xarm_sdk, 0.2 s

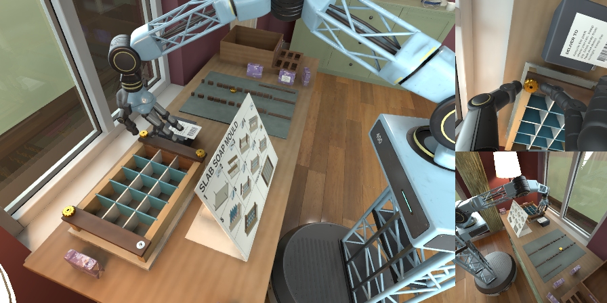R 890 -135 119, 1 0 -100, -100 2 -1, 35, tips 0 -30 176, 30 125 157, 0 28 178, -30 125 157. Base. Camera 549 500 726, 4 -70 -72, -99 -12 6
arm.set_servo_cartesian([889.8, -134.8, 119.0, -179.6, 0.2, -91.0])
arm.set_gripper_position(195)
arm.move_thumb(0.0, -30.2, 176.0)
arm.move_index(30.3, 124.8, 157.0)
arm.move_middle(0.0, 28.1, 178.3)
arm.move_ring(-30.3, 124.8, 156.7)
base.move(0.0, 0.0, 0.0)

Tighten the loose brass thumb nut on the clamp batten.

arm.set_servo_cartesian([889.8, -135.3, 118.3, -179.7, 0.2, -91.4])
arm.set_gripper_position(198)
arm.move_thumb(0.0, -30.8, 175.9)
arm.move_index(30.3, 125.0, 156.9)
arm.move_middle(0.0, 28.9, 178.6)
arm.move_ring(-30.3, 124.3, 157.2)
